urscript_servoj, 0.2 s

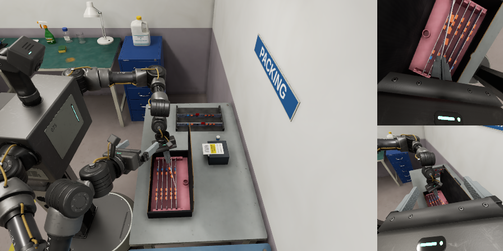R joints 76 48 -32 129 -63 9 -90, 472 -121 481, 31 89 -34, 94 -22 27, 110. L joints 84 24 -91 107 -69 -15 -81, 523 71 134, 20 -30 -93, -93 -36 -9, 0. Torso joints 815. Base. Camera 664 -607 1086, -4 70 -71, 100 8 2
servoj([1.3212, 0.8451, -0.5591, 2.2514, -1.0976, 0.1645, -1.5698]) # right
rq_move(0) # right
servoj([1.4588, 0.4237, -1.5817, 1.8639, -1.2004, -0.2689, -1.4200]) # left
rq_move(254) # left
set_torso([0.815])
set_base([0.000, 0.000, 0.0000])

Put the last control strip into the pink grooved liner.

servoj([1.3201, 0.8454, -0.5587, 2.2506, -1.0968, 0.1656, -1.5711]) # right
servoj([1.4538, 0.3140, -1.6006, 1.6165, -1.1398, -0.1925, -1.7025]) # left
set_base([0.000, 0.000, -0.0001])
